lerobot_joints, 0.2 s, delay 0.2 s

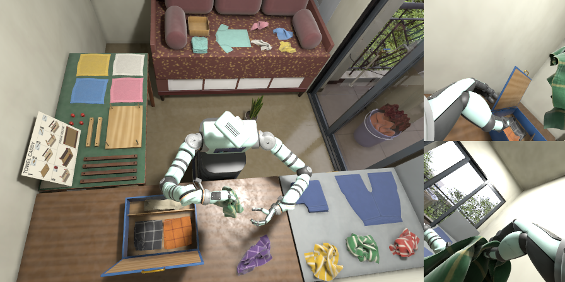R joints 102 52 -15 78 144 -86 9, 501 -83 583, 10 70 -71, 10 70 71, 0, tips 13 30 106, 18 42 105, 3 42 106. L joints 63 63 -32 108 125 -36 61, 540 67 325, -27 -95 -15, -96 27 1, 41, tips 13 -12 105, 17 -66 106, 3 -66 105. Torso joints 165. Base. Camera 718 -289 1580, -44 13 -89, 10 99 9
{"right_j1.pos": 102.0, "right_j2.pos": 51.9, "right_j3.pos": -15.3, "right_j4.pos": 77.7, "right_j5.pos": 143.7, "right_j6.pos": -86.3, "right_j7.pos": 8.7, "right_grip.pos": 0, "right_thumb_x.pos": 12.9, "right_thumb_y.pos": 29.7, "right_thumb_z.pos": 105.9, "right_index_x.pos": 18.4, "right_index_y.pos": 41.7, "right_index_z.pos": 105.4, "right_middle_x.pos": 2.9, "right_middle_y.pos": 41.8, "right_middle_z.pos": 106.4, "left_j1.pos": 63.0, "left_j2.pos": 63.0, "left_j3.pos": -32.5, "left_j4.pos": 107.7, "left_j5.pos": 125.2, "left_j6.pos": -35.6, "left_j7.pos": 61.2, "left_grip.pos": 51, "left_thumb_x.pos": 12.8, "left_thumb_y.pos": -12.5, "left_thumb_z.pos": 104.6, "left_index_x.pos": 17.4, "left_index_y.pos": -65.9, "left_index_z.pos": 105.5, "left_middle_x.pos": 3.5, "left_middle_y.pos": -66.0, "left_middle_z.pos": 105.1, "t1.pos": 164.8, "forward.pos": 0.0, "left.pos": 0.0, "turn_left.pos": 0.0}

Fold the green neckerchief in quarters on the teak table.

{"right_j1.pos": 106.4, "right_j2.pos": 46.6, "right_j3.pos": -13.1, "right_j4.pos": 66.1, "right_j5.pos": 152.2, "right_j6.pos": -98.1, "right_j7.pos": 6.1, "right_grip.pos": 0, "right_thumb_x.pos": 14.6, "right_thumb_y.pos": 53.1, "right_thumb_z.pos": 96.7, "right_index_x.pos": 15.9, "right_index_y.pos": 27.5, "right_index_z.pos": 98.7, "right_middle_x.pos": 4.0, "right_middle_y.pos": 33.2, "right_middle_z.pos": 101.8, "left_j1.pos": 64.2, "left_j2.pos": 58.5, "left_j3.pos": -31.6, "left_j4.pos": 104.3, "left_j5.pos": 128.0, "left_j6.pos": -37.2, "left_j7.pos": 59.3, "left_grip.pos": 51, "left_thumb_x.pos": 12.7, "left_thumb_y.pos": -12.6, "left_thumb_z.pos": 103.8, "left_index_x.pos": 17.6, "left_index_y.pos": -66.4, "left_index_z.pos": 104.7, "left_middle_x.pos": 3.6, "left_middle_y.pos": -66.5, "left_middle_z.pos": 104.9, "t1.pos": 164.3, "forward.pos": 0.1, "left.pos": 0.0, "turn_left.pos": 0.0}
